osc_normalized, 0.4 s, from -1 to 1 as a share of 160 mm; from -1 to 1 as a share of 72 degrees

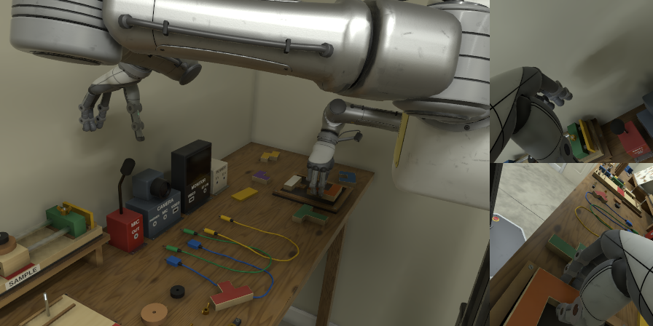R 345 -430 51, -1 0 -100, 8 100 0, 24, tips 15 27 134, 27 67 136, 7 68 135, -11 47 60. L 679 80 330, 0 0 -100, -100 0 0, 104, tips 9 10 133, 25 -112 135, 6 -113 135, -11 -113 131. Base. Camera 107 721 621, 37 -84 -40, -91 -42 6

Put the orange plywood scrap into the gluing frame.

[0.003, -0.003, -0.063, 0.002, 0.010, -0.009, 0.83, 0.000, 0.000, 0.000, 0.000, 0.000, 0.000, 0.000, 0.000, 0.000, 0.000, 0.000, 0.000, 0.000, 0.000, 0.000, 0.000, 0.000, 0.000, -1.00, 0.000, 0.000, 0.000, 0.000, 0.000, 0.000, 0.000, 0.000, 0.000, 0.000, 0.000, 0.000, 0.000, 0.000, 0.000]
